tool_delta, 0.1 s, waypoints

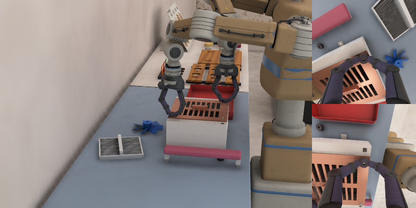R 279 657 1850, 1 100 1, 99 0 -14, 16, tips 0 -16 144, 0 16 144. L 62 657 1696, 0 100 0, -85 0 53, 16, tips 0 16 145, 0 -17 145. Base. Camera 1576, 0 35 94, 100 0 0

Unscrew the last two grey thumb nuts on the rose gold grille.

R499500500501500396485t500536477i500451462 L499501500500501395485t500470483i500542473 B500500500
